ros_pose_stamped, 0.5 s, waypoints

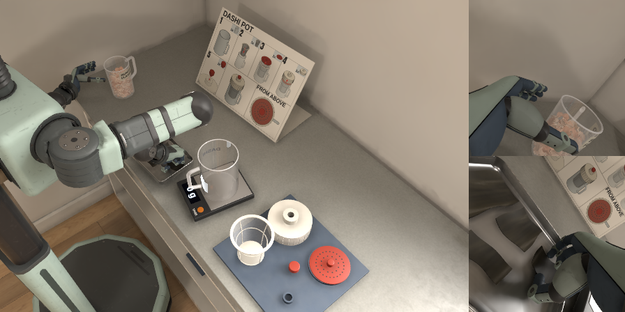R 383 -108 1, 1 -1 -100, 100 -6 1, 19, tips 13 17 90, 14 61 91, 5 37 55, -8 34 50. L 437 306 131, 93 -31 -18, -31 -95 1, 81, tips 12 11 103, 18 -89 104, 3 -90 106, -11 -90 102. Base. Camera -142 -815 1130, 47 40 -78, 65 -76 0
right_pose: {position: {x: 0.3833, y: -0.1076, z: 0.0008}, orientation: {x: 0.727, y: 0.687, z: -0.001, w: 0.005}}
right_gripper: {position: 0.0188}
right_thumb: {thumb_x: 0.0134, thumb_y: 0.0172, thumb_z: 0.0901}
right_index: {index_x: 0.0139, index_y: 0.0606, index_z: 0.0906}
right_middle: {middle_x: 0.0054, middle_y: 0.0366, middle_z: 0.0553}
right_ring: {ring_x: -0.0084, ring_y: 0.0343, ring_z: 0.0505}
left_pose: {position: {x: 0.4369, y: 0.3062, z: 0.1314}, orientation: {x: 0.760, y: -0.119, z: 0.631, w: 0.102}}
left_gripper: {position: 0.0806}
left_thumb: {thumb_x: 0.0125, thumb_y: 0.0107, thumb_z: 0.1031}
left_index: {index_x: 0.0178, index_y: -0.0888, index_z: 0.1044}
left_middle: {middle_x: 0.0034, middle_y: -0.0899, middle_z: 0.1056}
left_ring: {ring_x: -0.0108, ring_y: -0.0901, ring_z: 0.1017}
base: {forward: 0.0000, left: 0.0000, turn_left: 0.000}

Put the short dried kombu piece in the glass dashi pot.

right_pose: {position: {x: 0.3817, y: -0.1080, z: 0.0301}, orientation: {x: 0.727, y: 0.687, z: -0.003, w: 0.004}}
right_gripper: {position: 0.0041}
right_thumb: {thumb_x: 0.0134, thumb_y: 0.0202, thumb_z: 0.0893}
right_index: {index_x: 0.0149, index_y: 0.0544, index_z: 0.0898}
right_middle: {middle_x: 0.0054, middle_y: 0.0376, middle_z: 0.0538}
right_ring: {ring_x: -0.0084, ring_y: 0.0353, ring_z: 0.0481}
left_pose: {position: {x: 0.4372, y: 0.3057, z: 0.1314}, orientation: {x: 0.760, y: -0.119, z: 0.631, w: 0.102}}
left_thumb: {thumb_x: 0.0125, thumb_y: 0.0109, thumb_z: 0.1036}
left_index: {index_x: 0.0177, index_y: -0.0883, index_z: 0.1045}
left_middle: {middle_x: 0.0034, middle_y: -0.0900, middle_z: 0.1056}
